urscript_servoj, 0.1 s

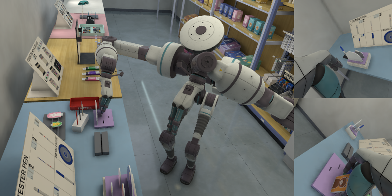R joints -11 87 54 134 77 -57 -4, 591 -380 66, 24 -22 -95, 72 69 2, 43, tips 22 14 153, 21 101 155, 9 54 93. L joints 138 45 -70 112 74 -98 62, 724 134 290, 0 0 -100, -100 0 0, 119, tips 22 14 152, 30 -130 154, 6 -130 154. Torso joints 278. Base. Camera 1471 360 887, -75 -38 -55, -50 86 8
servoj([-0.1921, 1.5186, 0.9378, 2.3355, 1.3370, -0.9929, -0.0748]) # right
rq_move(163) # right
set_thumb([0.022, 0.014, 0.153]) # right
set_index([0.021, 0.101, 0.155]) # right
set_middle([0.009, 0.054, 0.093]) # right
servoj([2.4064, 0.7885, -1.2187, 1.9467, 1.2936, -1.7067, 1.0847]) # left
rq_move(0) # left
set_thumb([0.022, 0.014, 0.152]) # left
set_index([0.030, -0.130, 0.154]) # left
set_middle([0.006, -0.130, 0.154]) # left
set_torso([0.278])
set_base([0.000, 0.000, 0.0000])

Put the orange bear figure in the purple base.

servoj([-0.1700, 1.5223, 0.9539, 2.3424, 1.3625, -1.0214, -0.0695]) # right
rq_move(162) # right
set_thumb([0.021, 0.014, 0.153]) # right
set_middle([0.008, 0.054, 0.094]) # right
servoj([2.4065, 0.7893, -1.2183, 1.9476, 1.2940, -1.7068, 1.0848]) # left
